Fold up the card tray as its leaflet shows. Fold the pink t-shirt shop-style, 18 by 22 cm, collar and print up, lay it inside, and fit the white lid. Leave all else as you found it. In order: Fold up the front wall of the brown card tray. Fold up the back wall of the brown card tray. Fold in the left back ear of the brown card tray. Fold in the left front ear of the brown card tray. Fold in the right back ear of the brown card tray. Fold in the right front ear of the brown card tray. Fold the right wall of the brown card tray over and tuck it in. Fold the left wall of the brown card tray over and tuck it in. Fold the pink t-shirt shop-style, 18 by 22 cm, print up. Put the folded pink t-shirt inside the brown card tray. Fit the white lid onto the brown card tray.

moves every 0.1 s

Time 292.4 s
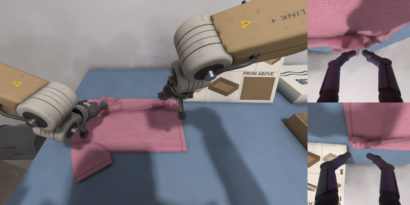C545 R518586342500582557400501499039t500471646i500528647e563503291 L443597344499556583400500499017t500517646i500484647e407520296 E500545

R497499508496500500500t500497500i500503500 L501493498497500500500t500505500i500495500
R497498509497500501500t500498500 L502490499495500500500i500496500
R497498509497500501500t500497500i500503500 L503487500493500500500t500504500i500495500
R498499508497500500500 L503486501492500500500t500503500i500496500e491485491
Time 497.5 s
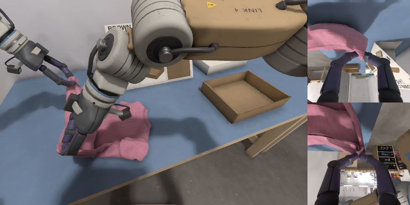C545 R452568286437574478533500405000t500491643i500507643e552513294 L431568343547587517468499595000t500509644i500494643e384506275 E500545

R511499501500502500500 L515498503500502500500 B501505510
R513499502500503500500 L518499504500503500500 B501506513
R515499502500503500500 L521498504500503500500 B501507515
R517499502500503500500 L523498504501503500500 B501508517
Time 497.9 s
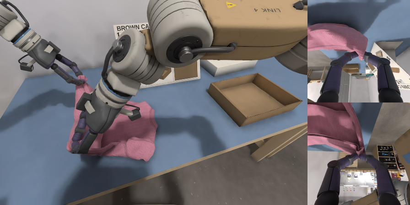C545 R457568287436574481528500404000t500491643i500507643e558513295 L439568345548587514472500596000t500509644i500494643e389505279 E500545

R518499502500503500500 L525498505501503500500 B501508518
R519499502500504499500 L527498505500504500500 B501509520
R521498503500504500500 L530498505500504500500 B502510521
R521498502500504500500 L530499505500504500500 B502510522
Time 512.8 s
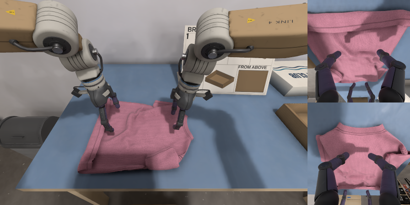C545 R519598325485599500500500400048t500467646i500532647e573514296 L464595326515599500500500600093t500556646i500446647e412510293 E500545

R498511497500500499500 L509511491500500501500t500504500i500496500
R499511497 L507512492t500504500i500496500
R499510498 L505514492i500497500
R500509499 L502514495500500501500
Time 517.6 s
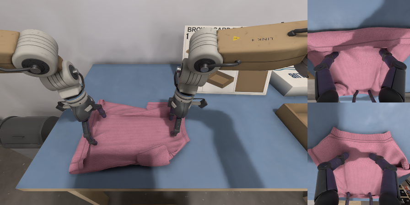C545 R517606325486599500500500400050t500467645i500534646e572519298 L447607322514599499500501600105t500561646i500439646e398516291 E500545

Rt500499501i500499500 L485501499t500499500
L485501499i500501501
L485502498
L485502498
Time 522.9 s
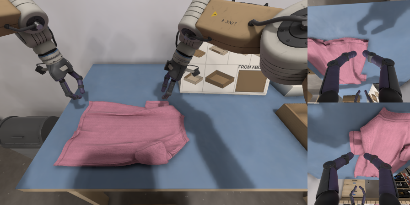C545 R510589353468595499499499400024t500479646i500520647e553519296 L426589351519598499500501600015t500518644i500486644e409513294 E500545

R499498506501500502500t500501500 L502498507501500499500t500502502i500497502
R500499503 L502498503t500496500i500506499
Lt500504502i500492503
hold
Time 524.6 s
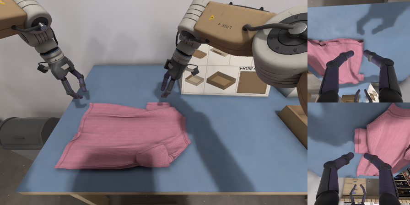C545 R510589355466594500499500400023t500480646i500520647e552521296 L426589353520598500500500600023t500520646i500480646e412514295 E500545

B526513501
B526513501
B523512501
L501497496 B514507501
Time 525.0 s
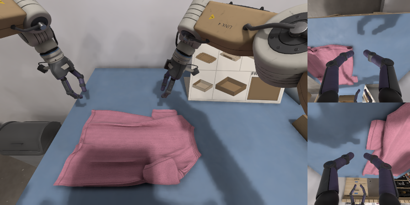C545 R510589354467594500499500400023t500480646i500520647e552521295 L427589352520598500500500600023t500520646i500480646e413513293 E500545

hold
hold
hold
hold
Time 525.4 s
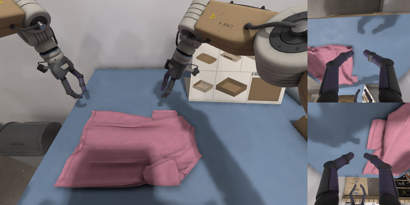C545 R510589354467594500499500400023t500480646i500520647e552520296 L426589352520598500500500600023t500520646i500480646e411513295 E500545

hold
hold
hold
R503500495500503499500 L503499496
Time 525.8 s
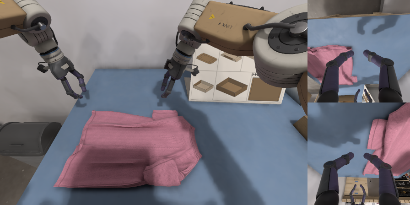C545 R510589354467594500499500400023t500480646i500520647e551521296 L426589352520598500500500600023t500520646i500480646e412513295 E500545

R504501494499506498500 L504501495
R505501492498510496500 L506502493
R506502490498513495500i500499500 L507503492
R507503489498514495500 L508503492
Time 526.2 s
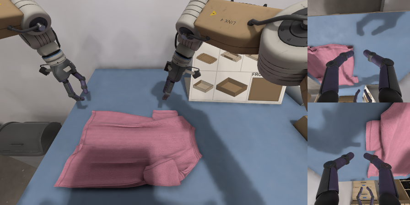C545 R512590352473596503483498402023t500480646i500520647e553519296 L429590350520598500500500600023t500520646i500480646e409513294 E500545

R508503488498514495500 L509503491
R508504489497514495500 L509503491
R507503489497514494500 L508502492
R506503489498514494500e497499499 L507502493
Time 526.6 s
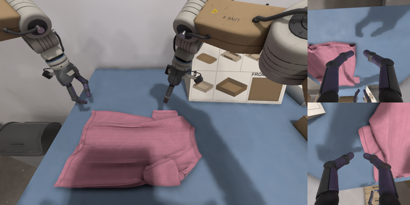C545 R514592348481598504462497407023t500480646i500519647e554519296 L432592348520598500500500600023t500520646i500480646e406514293 E500545

R506503489498514495500e498499499 L508503492
R508504489497514495500e497499499 L509503492
R507504489497514495500e493499498 L508502492500501499500
R507503490497514495500e492500498 L508502492
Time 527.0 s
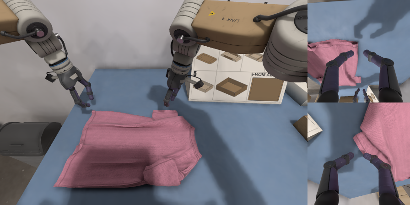C545 R517594345490599503443497418023t500480646i500519647e555517296 L435594345521598500501500600023t500520646i500480646e404514293 E500545

R507503490498514495500e492500498 L508503492500500500500
R507503490498513494500e491501498 L507503492
R507503491498513495500e488503498 L508502492
R505503492498511496500e490503498 L506502493
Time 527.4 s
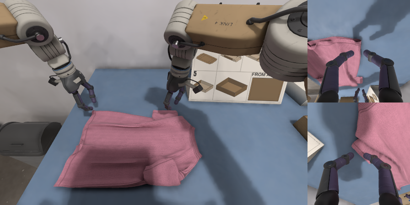C545 R520596342498600501427499431023t500480646i500519647e552517295 L438596342520598500501500600023t500520646i500480646e402515292 E500545

R504502493498508497500e491502498 L505502495
R503500495499504498500
R502499497 L502498498
hold
hold
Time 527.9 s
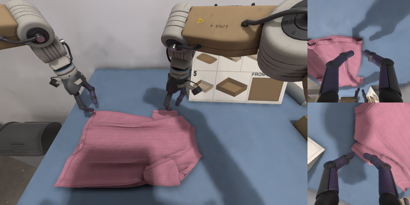C545 R520596341500600500424500435023t500480646i500519647e550516295 L439596342521598500501500600023t500520646i500480646e402516292 E500545

hold
hold
L501499499
R502499499 L501499500
hold
R501499498 L501498499
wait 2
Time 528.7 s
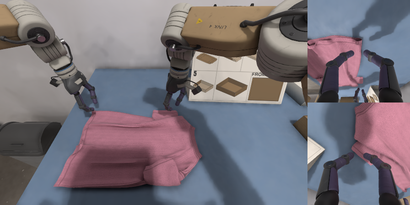C545 R520596341500600500424500435023t500480646i500519647e550517295 L439596342521598500501500600023t500520646i500480646e402516292 E500545

R502508498 L501507498
R502516498 L500516498
R501519498 L500519499
R500517498500501501500 L500517499
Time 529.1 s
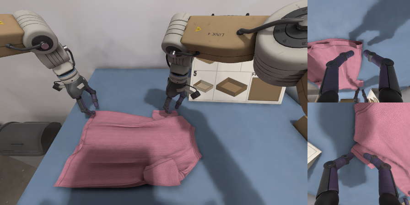C545 R520602341500600500424500435023t500480646i500519647e551520296 L438602342521598500501500600023t500520646i500480646e402519293 E500545

R501511498 L501510498
hold
hold
hold
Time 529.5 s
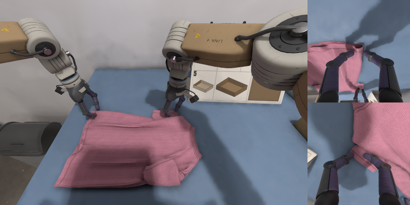C545 R520605341500600500423500436023t500480646i500519647e551522296 L439605342521598500501500600023t500520646i500480646e401521294 E500545

hold
R502500498 L501500499
R502501498 L501501499
R501502498 L501501498
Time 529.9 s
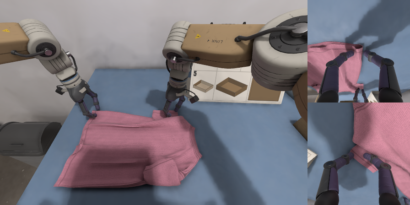C545 R520606341500600500423500436023t500480646i500519647e551522297 L439606342521598500501500600023t500520646i500480646e401521294 E500545

R501502498 L502501498
R501502498 L502501498
R501502498 L502501499
L501502499
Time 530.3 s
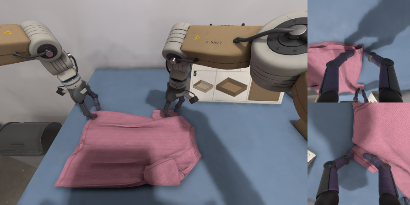C545 R520606341500600500423500436022t500480646i500519646e551523297 L439606342521598500501500600022t500520646i500481646e402522294 E500545

R502502498
L501501499i500499501
Li500498501
R501502497t500506498i500491497 L501501498t500496499i500504499
R500502497t500513496i500481493 Lt500491497i500513496
R500502497t500520491i500471485 L501501497t500483493i500523490
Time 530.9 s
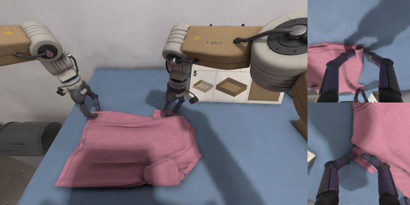C545 R520607341500600500423500436007t500486644i500511643e551523297 L439607342521598500501500600014t500516645i500485644e401522294 E500545

Rt500521489i500470482 Lt500477488i500532482
R500500496t500516493i500479489 L501498497t500481491i500525486
Rt500515494i500480490 L501499497t500487495i500517492
R500501497 L501500497t500492498i500511497
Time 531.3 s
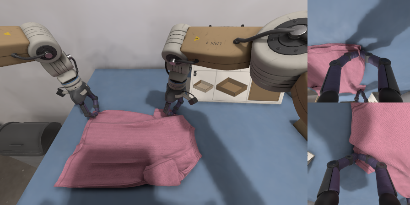C545 R519607341500600500423500436000t500491643i500504642e551523297 L439607341521598500501500600000t500509643i500493642e401522294 E500545

R500501497t500516492i500478488 L501501497t500490496i500514494
R499502496i500479488 L501502496t500486494i500519491
Rt500518491i500476486 L501502496t500481491i500525486
Rt500519490i500475485 L501502496t500478488i500529482
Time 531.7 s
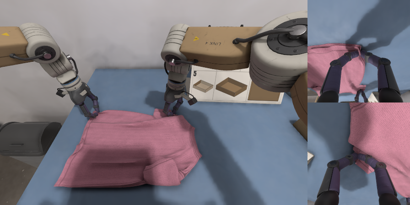C545 R519607340500600500423500436000t500491643i500504642e551523297 L439607341521598501501499600000t500510644i500494643e400522294 E500545

R499502497t500523487i500471480 L501502495t500474485i500533477
R499502496t500525485i500469477 Lt500474484i500534476
Rt500526484i500468476 L500501496
R500501497 L500501496t500474484
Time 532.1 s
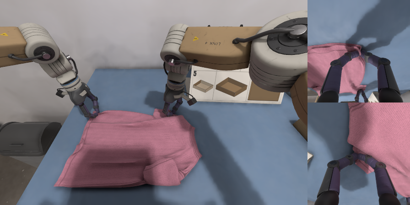C545 R518607340500600500423500436000t500491643i500503642e551523297 L439607340521598501501499600000t500510644i500494642e399522293 E500545

hold
L501502497
hold
R501502498
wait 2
L500501498
hold
R501500499500498500500
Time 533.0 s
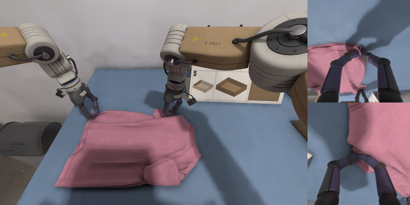C545 R518607340500600500424500435000t500491643i500503642e551523297 L439607340521598501501499600000t500510644i500494642e399522293 E500545

R501496502501497501500
R500494507501495502500 L500500498
R499493510502492503500
R498494512503489503500 L500499498
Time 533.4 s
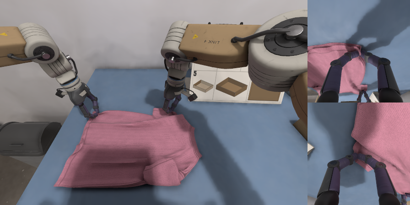C545 R518605344497600502430499428000t500491643i500503642e550522296 L439607340521598500501500600000t500510644i500494642e399522293 E500545

R498496513503488504500 L500499499
R498498514503487504500 L501498499
R498498513503487504500 L501498499
R497498513503488505500 L501497499500501500500i500533477
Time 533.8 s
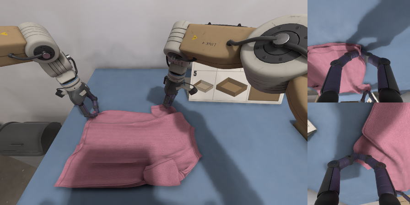C545 R516604350490599504446499416000t500491643i500503642e548524296 L439607340521598500501500600000t500510644i500494642e400522293 E500545

R497499514503488505500 L501497499t500479489i500526484
R497499514504488505500 Lt500485493i500519490
R497499514504488505500 L501498499499500500500t500489496i500513495
R498499511503490504500 L501497500i500513494
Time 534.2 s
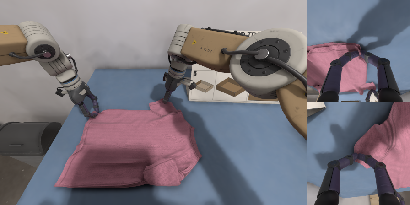C545 R514604357483598506461499408000t500491643i500503642e546528296 L439606340521598499501501600000t500510644i500493643e400521293 E500545

R499498507502492503500 Lt500488495i500514494
R500498503502495502500 Li500515493
Lt500488494
hold
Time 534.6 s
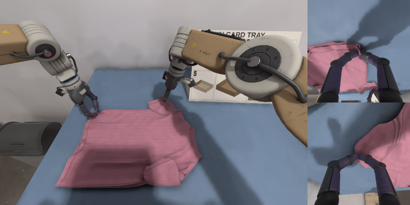C545 R513604359480598507467500405000t500491643i500503642e546530296 L439606340521598499502501600000t500510645i500493644e401521293 E500545

hold
hold
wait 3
R502496493
R503492489500498501500
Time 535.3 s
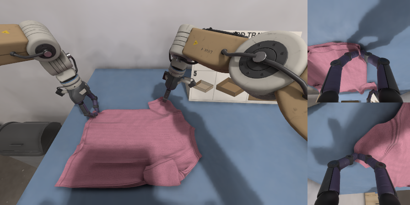C545 R513603358480598507468500405000t500491643i500503642e547528296 L439606340521598499502501600000t500510645i500493644e401521293 E500545

R503487485500497501500 L501498498501500500500
R502484482500496502500
R502482480500495502500
R502482480500495502500 L501497499500499500500
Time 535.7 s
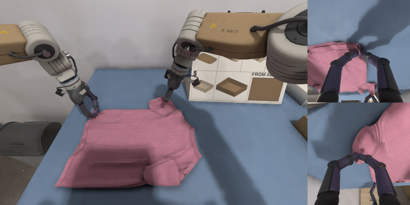C545 R513597352477597507474500404000t500491643i500503642e556519297 L439606340521598500501500600000t500510645i500493644e400521293 E500545

R501483481500495501500i500468476 L501496498
R501484481500495501500 L500495497
R502485481500495501500 L500495496
R502485481499495501500 L501495495501500500500
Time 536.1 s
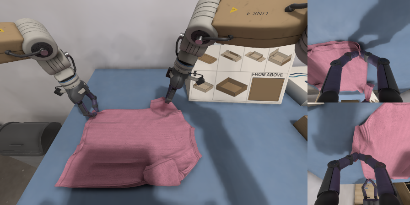C545 R513590344475597506481501402000t500491643i500503642e564512296 L439605340521598500501500600000t500510645i500493644e399521293 E500545

R501486482499495501500 L501495494502500500500
R501487481499495501500 L501493493503500500500
R501487482500495501500 L501492491503500500500
R501487482500495501500 L501492489503500500500
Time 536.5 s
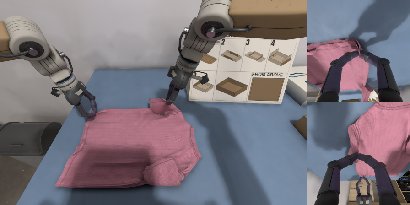C545 R513585337474596504488501401000t500491643i500503642e570507294 L439602337521598504501496600000t500510645i500493644e395520290 E500545

R501488483500496501500 L501493488504500500500
R501491483500496501500 L500494488505500500500
R501494484502496501500 L500495488507500500500
R501496485503496500500 L501496488509500500500
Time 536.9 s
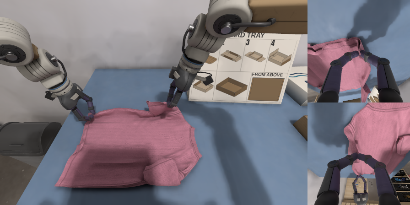C545 R513582330473596505494503400000t500491643i500503642e575504292 L439600332521597513501486599000t500510645i500493644e389519286 E500545

R501496485503496500500 L501497488509500500500
R501497485503496500500 L501498488509500499500
R501502485504496499500 L501500489510500499500
R500507485506497498500 L501503490511500500500
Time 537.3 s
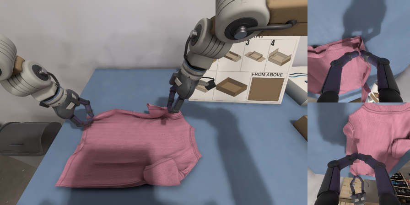C545 R513582324474596509500509400000t500491643i500503642e579503291 L439601328521594528500472596000t500510645i500493644e382520281 E500545

R500510485507497498500 L501505490511500500500
R501510485506497498500 L500505491511500500500
R501508488505498498500 L501504492509500500500
R501506491504499499500 L501502494507500500500
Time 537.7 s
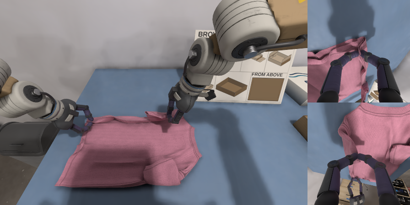C545 R513587320476596517503518402000t500491643i500503642e580503291 L439603326521589541500458591000t500510645i500493644e377524278 E500545

hold
L501499498
R501499499
hold
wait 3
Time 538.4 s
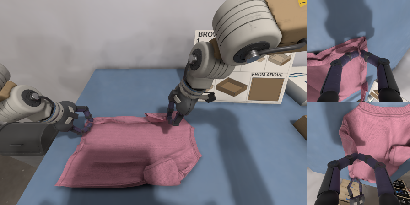C545 R513587319476596517504519402000t500491643i500503642e580503291 L439603325521588543500456590000t500510645i500493644e376525277 E500545

R500499500
L501499499
hold
hold
hold
